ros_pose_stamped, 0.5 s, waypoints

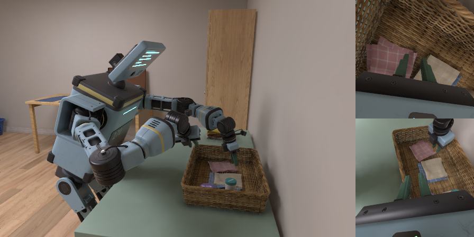R 498 -106 225, 23 70 -68, 97 -9 23, 20. L 692 94 72, 28 8 -96, 31 -95 1, 30. Base. Camera 642 -1174 622, -19 95 -25, 98 20 1
right_pose: {position: {x: 0.4976, y: -0.1055, z: 0.2250}, orientation: {x: -0.646, y: -0.651, z: -0.357, w: 0.179}}
right_gripper: {position: 0.0198}
left_pose: {position: {x: 0.6921, y: 0.0937, z: 0.0717}, orientation: {x: -0.977, y: -0.155, z: -0.144, w: 0.019}}
left_gripper: {position: 0.0298}
base: {forward: 0.0000, left: 0.0000, turn_left: 0.000}

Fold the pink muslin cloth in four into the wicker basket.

right_pose: {position: {x: 0.4977, y: -0.1052, z: 0.2251}, orientation: {x: -0.645, y: -0.652, z: -0.357, w: 0.179}}
left_pose: {position: {x: 0.6924, y: 0.0933, z: 0.0298}, orientation: {x: -0.977, y: -0.153, z: -0.147, w: 0.022}}
base: {forward: -0.0001, left: 0.0001, turn_left: 0.000}
